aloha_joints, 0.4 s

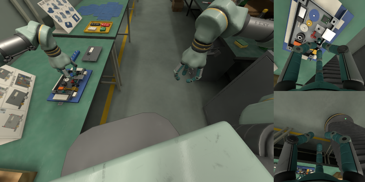R joints 105 71 -93 130 -119 118 56, 352 -331 168, 0 0 -100, -81 59 0, 35, tips 0 -26 147, 22 13 147, -22 13 147. L joints 93 29 -99 69 -116 100 -44, 612 219 83, 0 0 -100, 62 -78 0, 17, tips 0 17 146, 14 -8 147, -14 -8 147. Torso joints 313. Base. Camera 95 -22 537, 54 -17 -82, -29 -96 0
[1.620, 0.514, -1.730, 1.196, -2.019, 1.752, -0.764, 0.12, 0.000, 0.017, 0.146, 0.014, -0.008, 0.147, -0.014, -0.008, 0.147, 1.832, 1.244, -1.618, 2.276, -2.071, 2.051, 0.981, 0.25, 0.000, -0.026, 0.147, 0.022, 0.013, 0.147, -0.022, 0.013, 0.147, 0.313, 0.000, 0.000, 0.000]

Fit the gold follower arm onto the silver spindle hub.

[1.638, 0.513, -1.733, 1.194, -2.014, 1.769, -0.773, 0.12, 0.000, 0.016, 0.147, 0.014, -0.009, 0.147, -0.014, -0.009, 0.147, 1.832, 1.244, -1.618, 2.275, -2.071, 2.051, 0.981, 0.25, 0.000, -0.026, 0.147, 0.023, 0.013, 0.147, -0.022, 0.013, 0.147, 0.313, 0.000, 0.000, 0.000]
